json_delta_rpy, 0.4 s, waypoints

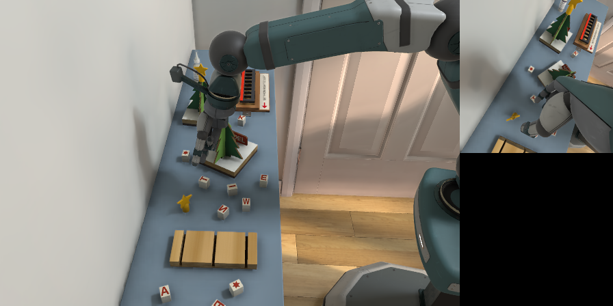R 640 125 111, 18 62 -76, 6 -78 -62, 33, tips 15 13 125, 15 80 126, 6 44 75. Base. Camera 428 679 660, 19 -71 -67, -97 -25 -1

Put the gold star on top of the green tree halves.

{"arm": {"position": {"x": 13.4, "y": 39.5, "z": -19.3}, "rotation": {"roll": -0.2, "pitch": 8.5, "yaw": -26.7}, "grip": 0.34, "thumb": {"thumb_x": -0.5, "thumb_y": -0.2, "thumb_z": -0.3}, "index": {"index_x": -0.1, "index_y": 0.2, "index_z": 0.0}, "middle": {"middle_x": 0.0, "middle_y": 0.0, "middle_z": -0.5}}, "base": {"forward": -0.1, "left": 0.0, "turn_left": 0.0}}
